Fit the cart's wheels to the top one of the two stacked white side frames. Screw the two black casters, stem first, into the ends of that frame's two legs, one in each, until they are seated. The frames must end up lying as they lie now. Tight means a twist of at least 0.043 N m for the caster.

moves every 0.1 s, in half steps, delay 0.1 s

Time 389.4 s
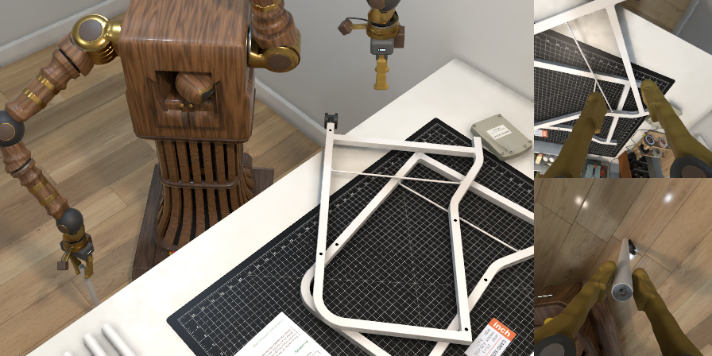C550 R376889485500599485413507549018e345770523 L574720510514599500516498599043e503662554

R494496504500520500500
R494498506500520500500
R494498506500520500500
R494498506500520500500
R494498504500520500500
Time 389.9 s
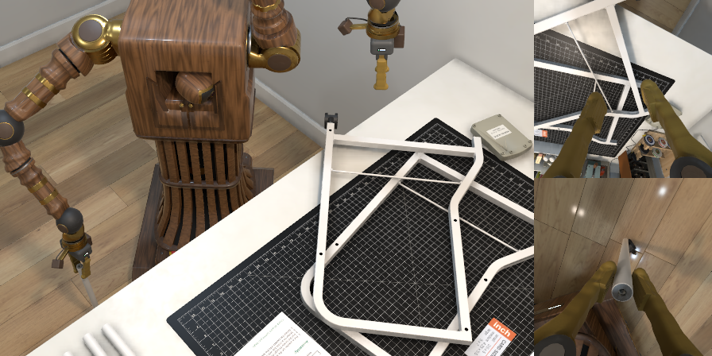C550 R374889486497599486422507562018e344771524 L574720510514599500516498599043e503662554

R492498504500520500500
R494496504500518500500
R494496504500514500500
hold
hold
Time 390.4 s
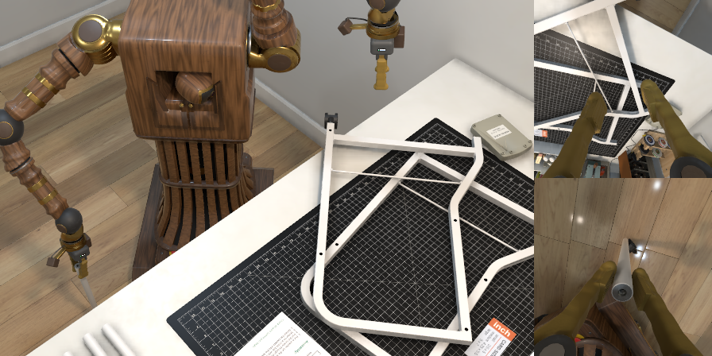C550 R373889486495599486432507573018e343772525 L574720510514599500516498599043e503662554

hold
R501498504499504502500
R501498504499510502500
R499498504500514500500
R496496505500518500500
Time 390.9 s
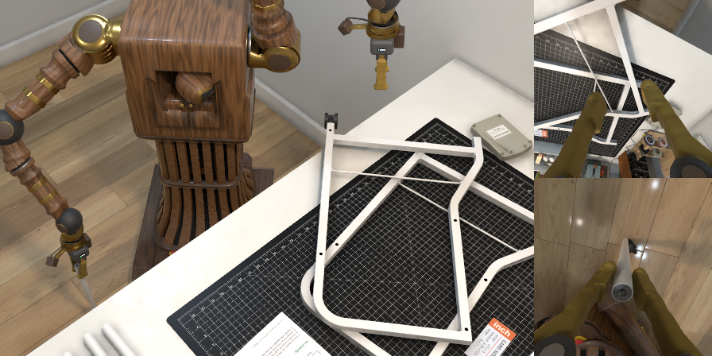C550 R373889486494599486434507575018e344772525 L574720510514599500516498599043e503662554

R496496505500520500500
R496496505502522501500
R496498505502522501500
R496498505500522500500
R496498505500522500500e508514501
